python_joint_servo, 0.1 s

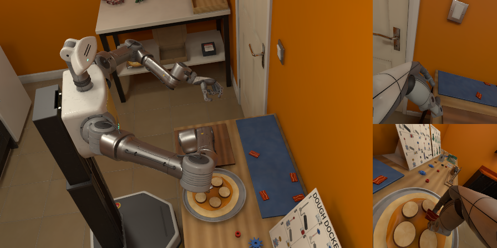R joints 75 62 -95 123 -114 103 1, 438 -309 64, 16 -2 -99, -13 -99 0, 11, tips 15 30 134, 16 68 136, 7 47 79, -11 44 70. L joints 34 64 -58 123 14 -37 120, 612 147 134, 16 -75 -64, -98 -21 0, 17, tips 16 -27 123, 18 -74 124, 7 -47 80, -11 -43 71. Torso joints 774. Base. Camera 295 -1196 1330, 8 71 -70, 97 -22 -12
right.servo_j([1.314, 1.075, -1.658, 2.140, -1.984, 1.790, 0.011])
right.gripper.move(0.011)
right.move_thumb(0.015, 0.030, 0.134)
right.move_index(0.016, 0.068, 0.136)
right.move_middle(0.007, 0.047, 0.079)
right.move_ring(-0.011, 0.044, 0.070)
left.servo_j([0.598, 1.110, -1.017, 2.152, 0.250, -0.638, 2.095])
left.gripper.move(0.017)
left.move_thumb(0.016, -0.027, 0.123)
left.move_index(0.018, -0.074, 0.124)
left.move_middle(0.007, -0.047, 0.080)
left.move_ring(-0.011, -0.043, 0.071)
torso.move(0.774)
base.move(0.000, 0.000, 0.000)

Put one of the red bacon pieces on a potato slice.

right.servo_j([1.323, 1.087, -1.734, 2.213, -1.990, 1.767, 0.084])
right.gripper.move(0.008)
right.move_thumb(0.015, 0.032, 0.134)
right.move_index(0.016, 0.066, 0.135)
left.servo_j([0.596, 1.108, -1.017, 2.148, 0.249, -0.637, 2.094])
left.move_index(0.017, -0.074, 0.124)
left.move_middle(0.006, -0.047, 0.080)
torso.move(0.775)
